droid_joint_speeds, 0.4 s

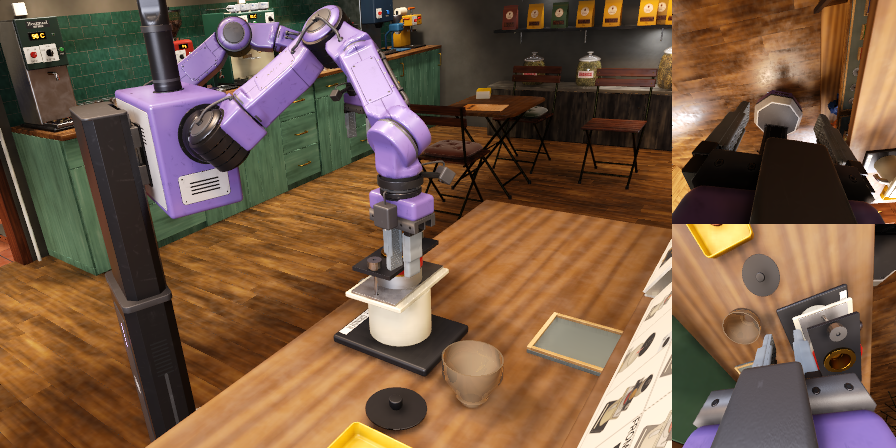R joints 130 15 -82 106 75 -76 83, 203 -647 225, 0 1 -100, -17 99 1, 28. L joints 130 -7 29 64 5 -82 55, 586 35 254, 0 0 -100, 0 -100 0, 94. Torso joints 774. Base. Camera -286 -1295 633, 46 80 -38, 85 -52 -8

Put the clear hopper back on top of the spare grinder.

[-0.03, 0.20, 0.09, -0.19, -0.05, 0.12, -0.72, 0.71, 0.00, 0.00, 0.00, -0.01, 0.00, 0.00, 0.00, 0.00, 0.000, 0.000, 0.000, 0.000]
